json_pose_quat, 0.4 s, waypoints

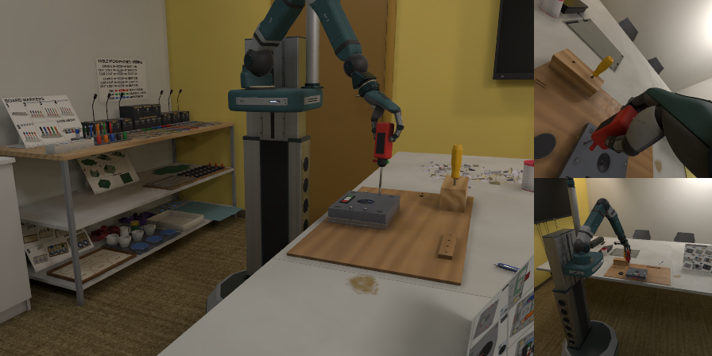R 271 520 231, 13 -5 -99, 22 98 -2, 36, tips 19 21 124, 23 72 125, 6 71 125. Base. Camera 1638 762 416, -88 -41 -22, -42 91 -1
{"arm": {"position": [0.271, 0.520, 0.231], "rotation": [0.065, 0.107, 0.992, -0.019], "gripper": 0.036, "thumb": [0.019, 0.021, 0.124], "index": [0.023, 0.072, 0.125], "middle": [0.006, 0.071, 0.125]}, "base": [0.000, 0.000, 0.000]}

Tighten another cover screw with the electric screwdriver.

{"arm": {"position": [0.271, 0.520, 0.233], "rotation": [0.064, 0.108, 0.992, -0.019], "gripper": 0.021, "thumb": [0.020, 0.054, 0.113], "index": [0.022, 0.055, 0.121], "middle": [0.005, 0.056, 0.120]}}
